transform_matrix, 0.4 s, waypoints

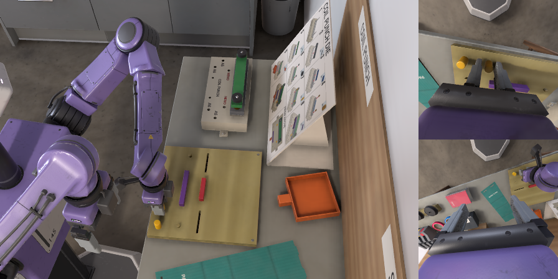R 346 -101 354, 0 1 -100, 1 100 1, 94. L 349 115 22, 0 0 -100, -11 99 0, 30. Base. Camera 677 -423 1148, -18 56 -81, 97 23 -6
right matrix: -1.000 0.009 0.002 0.346 0.009 1.000 0.014 -0.101 -0.002 0.014 -1.000 0.354; gripper: 0.094
left matrix: -0.994 -0.107 -0.004 0.349 -0.107 0.994 -0.002 0.115 0.004 -0.001 -1.000 0.022; gripper: 0.030
base: 0.000 0.000 0.000

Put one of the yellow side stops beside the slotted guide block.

right matrix: -1.000 0.000 0.001 0.346 0.000 1.000 0.001 -0.100 -0.001 0.001 -1.000 0.354
left matrix: -0.995 -0.095 -0.002 0.349 -0.095 0.995 -0.003 0.115 0.002 -0.003 -1.000 0.018
